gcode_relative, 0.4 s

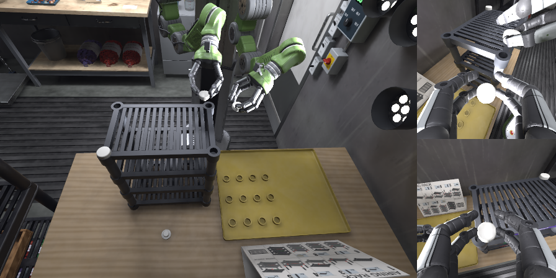R 553 142 480, 79 18 -59, 22 -98 -1, 27, tips 18 -22 146, 18 21 147, -18 24 147, -18 -24 147. L 503 253 424, 60 -53 -59, -66 -75 1, 28, tips 18 22 147, 18 -22 147, -18 -24 147, -18 24 147. Base. Camera 1095 300 947, -60 -14 -79, -31 95 7

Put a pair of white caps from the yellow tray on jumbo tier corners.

T1 G91 G1 X36.6 Y-88.7 Z10.4 A-0.2 B0.3 C-9.4 S27.4
T1 M100 (middle) 0.0 -2.0 -0.9
T1 M100 (ring) 0.0 1.1 0.0
T2 G91 G1 X28.1 Y-62.6 Z33.9 A0.2 B0.2 C-6.0 S27.9
T2 M100 (middle) 0.0 1.3 -0.9
T2 M100 (ring) 0.0 -1.9 -0.7
